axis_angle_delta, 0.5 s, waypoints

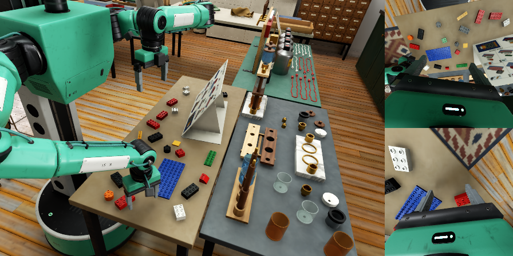R 512 -232 765, -1 0 -100, -54 -84 1, 82. L 412 16 1073, 0 0 -100, 25 97 0, 110. Base. Camera 824 -685 1475, -27 76 -59, 92 38 8

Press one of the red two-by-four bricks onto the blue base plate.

right position: -3.0 -0.3 1.7; rotation: 0.01 0.02 1.00 5.8
left position: 0.0 0.0 0.0
base: 0.0 0.0 0.0
